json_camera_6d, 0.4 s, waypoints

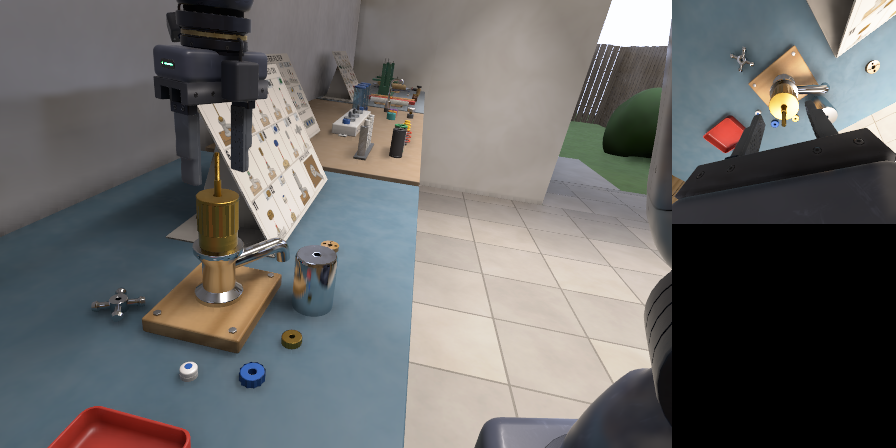R -133 -65 451, -10 90 42, 52 -31 80, 60. Camera 1194, 11 -90 -42
{"arm": {"position": [-0.133, -0.065, 0.451], "rotation": [-0.848, -0.299, 0.438, 0.520, -0.306, 0.798], "gripper": 0.060}}

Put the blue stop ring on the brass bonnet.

{"arm": {"position": [-0.106, -0.094, 0.392], "rotation": [-0.848, -0.297, 0.438, 0.520, -0.306, 0.798], "gripper": 0.060}}
